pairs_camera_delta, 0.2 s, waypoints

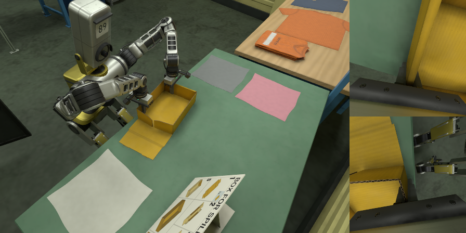R -168 -29 1054, -2 65 76, -88 -38 30, 2. L -12 -148 1160, 0 65 76, -49 66 -57, 9. Base. Camera 1622, 2 -65 -76

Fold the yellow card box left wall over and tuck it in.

R: position x=+1 y=+0 z=+2 rotation rx=+0.4 ry=-0.5 rz=-0.2 grip=+12 | L: position x=-1 y=+7 z=+7 rotation rx=+0.0 ry=-0.5 rz=+0.8 grip=-2
